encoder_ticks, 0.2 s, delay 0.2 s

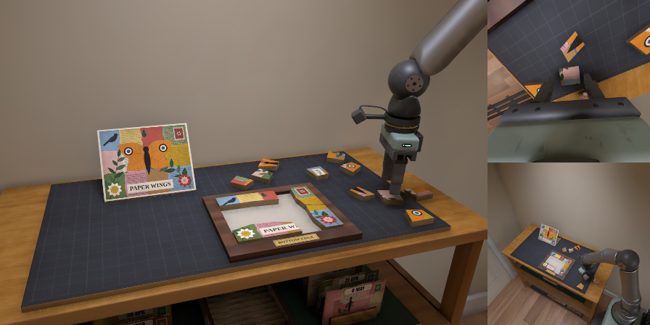R joints 16 14 -4 130 1 36 1, 391 -125 59, 0 0 -100, -36 -93 0, 59. Torso joints 470. Base. Camera 942 545 449, -28 -87 -40, -95 30 1
2226,2208,2000,3522,2063,2462,2054,59,470,0,0,2048

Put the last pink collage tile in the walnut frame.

2231,2210,2001,3526,2062,2462,2034,59,470,0,0,2048
